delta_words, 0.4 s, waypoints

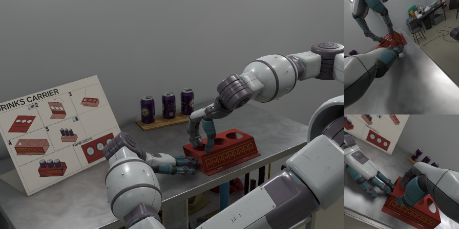R 86 646 1319, -2 100 3, -59 -4 81, 38, tips 21 29 153, 30 87 154, 6 88 155. L -30 775 1255, 16 98 14, -77 21 -61, 39, tips 73 -128 92, 38 -180 115, 8 -194 120. Base. Camera 1530, -1 37 93, 100 2 0

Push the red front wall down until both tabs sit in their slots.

R right 18 down 7 away 6 tipnear 1 cw 1 tipright 1 close 1t500499500i500500501 L down 19 near 3 tipnear 6 cw 1 tipleft 5 close 16i499506508m500534530 B500500500
